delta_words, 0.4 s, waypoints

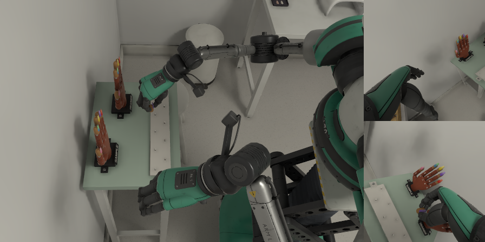R -36 845 650, -10 98 15, -88 -2 -47, 8, tips 16 35 125, 23 58 125, 7 58 126, -10 40 57, -21 40 52. L 31 648 265, 0 100 0, 100 0 -5, 96, tips 15 12 123, 21 -106 124, 4 -106 125, -13 -107 122, -28 -104 102. Base. Camera 1023, 6 82 57, 100 -7 0

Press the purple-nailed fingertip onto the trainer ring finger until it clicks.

R left 49 up 60 away 60 cw 6 close 8t500516494i499494498m499490495r500502499l500501499 L right 0 B500500500
